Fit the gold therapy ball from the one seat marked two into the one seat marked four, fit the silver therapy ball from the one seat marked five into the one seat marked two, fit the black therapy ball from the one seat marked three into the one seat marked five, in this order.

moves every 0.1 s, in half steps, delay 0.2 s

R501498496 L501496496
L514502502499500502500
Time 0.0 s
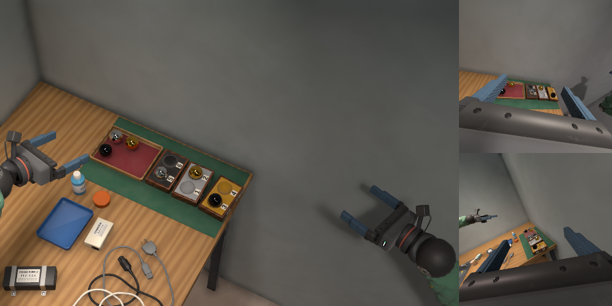C554 R602837462429509569570513570110e706938405 L430839491566526571575483436110e391813326

L533510510499498504500
L554520521496496505500
L571526528493494508500
L581532531493492510500
L586536533493492510500
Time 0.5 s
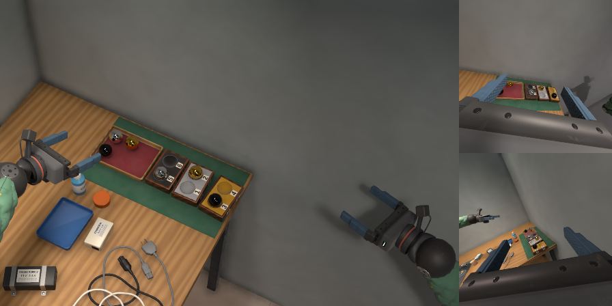C554 R602837462429509569570513570110e706938404 L438843495564530571577484438110e391810330

L590538536493492510500
L588540535493492510500
L588542533493494510500
L586542533493494510490
L582542531493492510500
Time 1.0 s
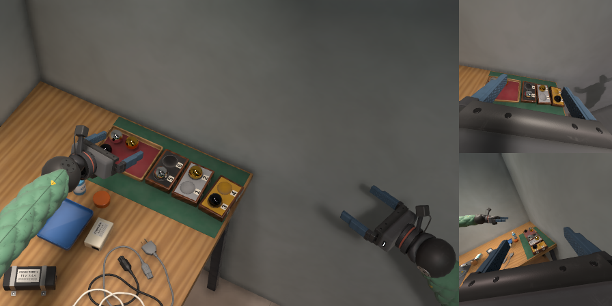C554 R602837462429509569570513570110e706938405 L462854505555541573583488445110e396797347

L579542530493492510500
L575542529493494508489
L575546529495494509500
R501496498 L573550528495494509489
L571554528493494510500
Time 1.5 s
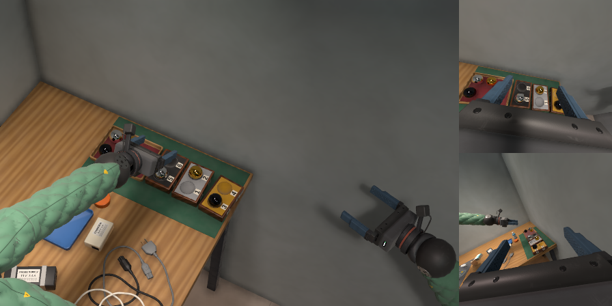C554 R602837462429509569570513570110e706938405 L484867515546551573587492451089e408781371

L570556525493494510490
L566564524493492510500
L557568519493494508490
L543568515494494506500
L529560509496494507500
